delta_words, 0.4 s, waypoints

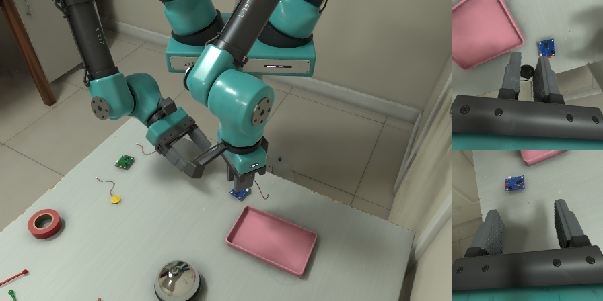R -78 592 568, 68 47 -57, -64 1 -77, 63. L 21 557 468, -1 100 0, -44 0 90, 19. Camera 666, -1 71 70, 100 1 0

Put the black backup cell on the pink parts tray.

R tipaway 0 L right 5 down 3 near 8 cw 3 close 6
